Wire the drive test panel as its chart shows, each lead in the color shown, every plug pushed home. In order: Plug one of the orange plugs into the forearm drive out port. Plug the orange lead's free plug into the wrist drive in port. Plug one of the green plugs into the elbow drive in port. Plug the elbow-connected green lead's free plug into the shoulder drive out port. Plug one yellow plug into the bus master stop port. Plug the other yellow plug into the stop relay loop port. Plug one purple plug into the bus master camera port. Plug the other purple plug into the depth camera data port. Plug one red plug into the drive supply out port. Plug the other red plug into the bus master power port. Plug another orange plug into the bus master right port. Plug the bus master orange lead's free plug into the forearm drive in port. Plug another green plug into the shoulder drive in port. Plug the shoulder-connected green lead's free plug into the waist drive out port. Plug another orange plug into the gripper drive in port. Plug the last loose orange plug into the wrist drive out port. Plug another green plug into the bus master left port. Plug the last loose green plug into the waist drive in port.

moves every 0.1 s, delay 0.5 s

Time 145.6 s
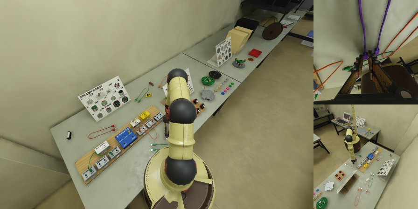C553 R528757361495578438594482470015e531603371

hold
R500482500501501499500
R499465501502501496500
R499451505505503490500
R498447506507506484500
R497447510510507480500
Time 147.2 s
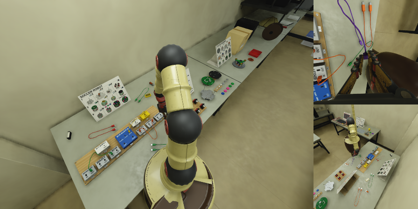C553 R526708366534589469565454439015e514555337

R500469477523502487500
R500466479524502488500
R501463482524501489500
R501458484523500491500
R501452486521500492500
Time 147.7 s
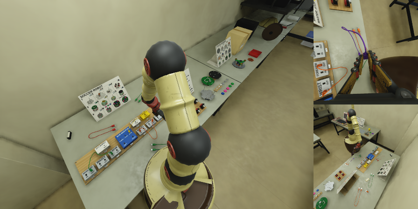C553 R527693359556583497550464421015e509543312

R501444489515500495500
R502438492508500497500
R503437495
R503441498
R501450500
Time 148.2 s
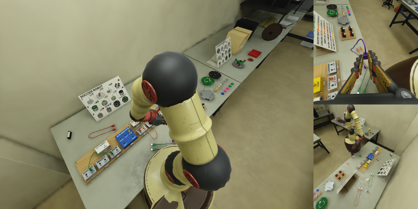C553 R526673350570565530545492411015e514537288

R500459501
R501470500
R501479500
R502489500
R502495499
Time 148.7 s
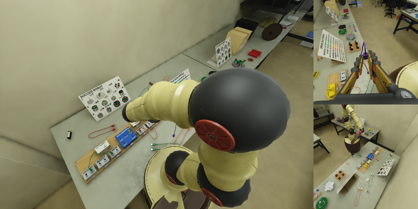C553 R526641347571559538546501411015e534531269

hold
hold
hold
hold
R502499500
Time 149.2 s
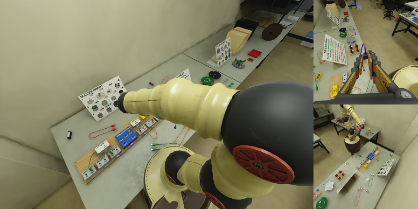C553 R526632347572558537546500411015e538530264

R503500501
hold
hold
hold
hold
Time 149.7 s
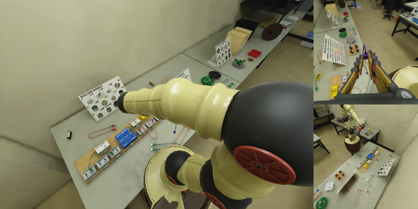C553 R526632347572558537545500411015e538530264

hold
hold
hold
hold
hold
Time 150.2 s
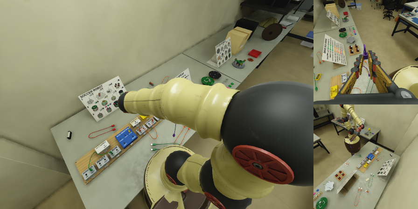C553 R526632348572558537545500411015e538530264

hold
hold
hold
hold
R498499502500499500500
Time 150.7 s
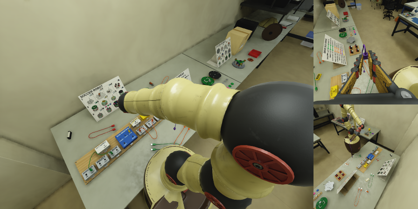C553 R526632348572558537545500411015e538530264

R494499505500497500500
R490499509500495500500
R486496512500494500500
R482485515500493500500
R477476518500493501500
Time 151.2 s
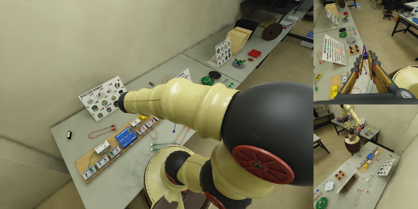C553 R526632348572558537546500411015e538530265

R473481522500492501500
R469489526501492500500
R464481532501491500500
R459470535500491500500
R456475538500491500500
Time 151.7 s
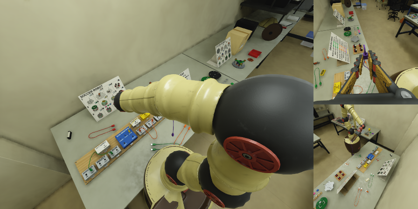C553 R517627355568559544555499416015e536530267

R454489540501490500500
R452497543501490500500
R450499543501490501500
R450500543501490501500
R451499543501489501500
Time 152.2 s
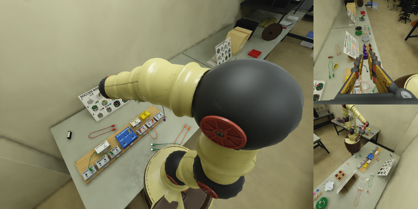C553 R496617372561559553566499425015e526528275

R452498543501490501500
R453498543501490501500
R455499541501490500500
R459502537501490500500
R463515533501491501500
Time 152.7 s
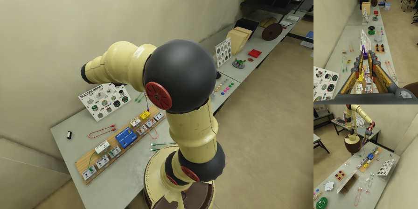C553 R473617392553559561577499436015e508531290

R468528530501492501500
R473524526501492501500
R477513523501493501500
R482520518501494501500
R486539515500495501500
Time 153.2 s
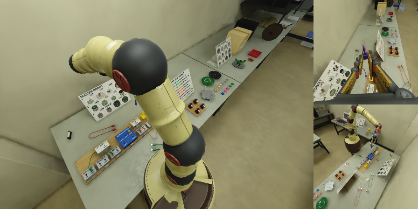C553 R446619414541559569586499450015e493538303

R489553511
R492554508500498500500
R496551501
R500546492
R503544476500501501500
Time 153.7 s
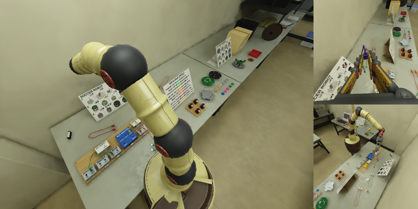C553 R435631425534559573591499458015e483546312

R502544462500502501500
R500540452500503500500
R499536448500505500500
R500536448499507500500
R501539450499508500500
